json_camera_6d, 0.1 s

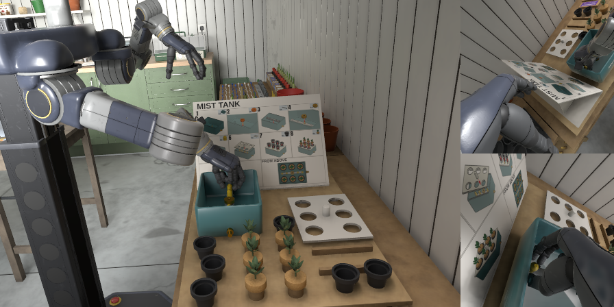R -4 93 1105, 8 88 46, 98 0 -19, 21, tips 15 28 125, 24 65 126, 6 65 125, -10 40 66, -22 39 59. L -154 -257 1221, 6 93 36, -91 -9 40, 96, tips 15 12 123, 21 -106 124, 4 -106 125, -13 -107 122, -28 -104 102. Base. Camera 560, -6 -93 -37
{"right": {"position": [-0.004, 0.093, 1.105], "rotation": [0.167, -0.471, 0.866, 0.982, 0.004, -0.187], "gripper": 0.021, "thumb": [0.015, 0.028, 0.125], "index": [0.024, 0.065, 0.126], "middle": [0.006, 0.065, 0.125], "ring": [-0.010, 0.040, 0.066], "little": [-0.022, 0.039, 0.059]}, "left": {"position": [-0.154, -0.257, 1.221], "rotation": [-0.402, 0.358, -0.843, -0.914, -0.093, 0.396], "gripper": 0.096, "thumb": [0.015, 0.012, 0.123], "index": [0.021, -0.106, 0.124], "middle": [0.004, -0.106, 0.125], "ring": [-0.013, -0.107, 0.122], "little": [-0.028, -0.104, 0.102]}, "base": [0.000, 0.000, 0.000]}

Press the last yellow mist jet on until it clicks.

{"right": {"position": [-0.003, 0.095, 1.106], "rotation": [0.167, -0.471, 0.866, 0.982, 0.003, -0.188], "gripper": 0.022, "thumb": [0.015, 0.028, 0.125], "index": [0.024, 0.064, 0.126], "middle": [0.006, 0.064, 0.125], "ring": [-0.010, 0.040, 0.066], "little": [-0.021, 0.039, 0.059]}, "left": {"position": [-0.154, -0.256, 1.221], "rotation": [-0.402, 0.357, -0.843, -0.913, -0.094, 0.396], "gripper": 0.096, "thumb": [0.015, 0.012, 0.123], "index": [0.021, -0.106, 0.124], "middle": [0.004, -0.106, 0.125], "ring": [-0.013, -0.107, 0.122], "little": [-0.028, -0.104, 0.102]}, "base": [0.000, 0.000, 0.000]}
